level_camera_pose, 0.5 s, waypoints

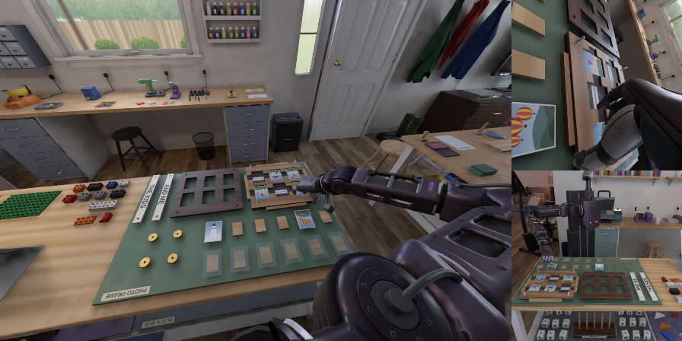R 179 491 415, 15 96 22, -82 -1 57, 44, tips 12 1 104, 12 78 105, 5 36 62, -8 34 55, -18 33 50. Base. Camera 566, 0 65 76, 100 0 0
R545623354515596522418499557044t500500500i500500500m500500500r500500500l500500500 B500500500

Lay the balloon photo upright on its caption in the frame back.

R545624341498592539400500496044i500499500
